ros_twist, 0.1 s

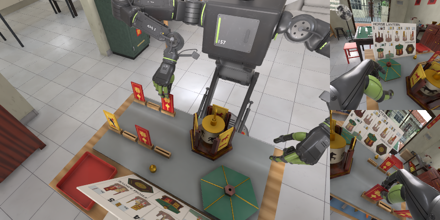R 388 -175 139, 9 1 -100, 100 0 9, 0, tips 15 40 124, 24 55 125, 6 54 125, -10 41 63, -21 39 57. L 470 276 163, 0 -65 -76, -100 0 1, 34, tips 15 -13 124, 15 -80 125, 6 -44 74, -10 -40 66, -21 -39 60. Base. Camera 876 152 732, -53 -37 -76, -50 86 -8

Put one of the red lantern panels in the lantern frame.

right_twist: {linear: {x: 0.010, y: 0.065, z: 0.173}, angular: {x: 0.08, y: 0.04, z: 0.52}}
right_gripper: {position: 0.000}
right_thumb: {thumb_x: 0.000, thumb_y: 0.000, thumb_z: 0.000}
right_index: {index_x: 0.000, index_y: 0.000, index_z: 0.000}
right_middle: {middle_x: 0.000, middle_y: 0.000, middle_z: 0.000}
right_ring: {ring_x: 0.000, ring_y: 0.000, ring_z: -0.022}
right_little: {little_x: 0.008, little_y: 0.011, little_z: -0.014}
left_twist: {linear: {x: 0.000, y: 0.000, z: 0.000}, angular: {x: 0.00, y: 0.00, z: 0.00}}
left_gripper: {position: 0.034}
left_thumb: {thumb_x: 0.000, thumb_y: 0.000, thumb_z: 0.000}
left_index: {index_x: 0.000, index_y: 0.000, index_z: 0.000}
left_middle: {middle_x: 0.000, middle_y: 0.000, middle_z: 0.000}
left_ring: {ring_x: 0.000, ring_y: 0.000, ring_z: 0.000}
left_little: {little_x: 0.000, little_y: 0.000, little_z: 0.000}
cmd_vel: {linear: {x: 0.000, y: 0.000}, angular: {z: 0.00}}
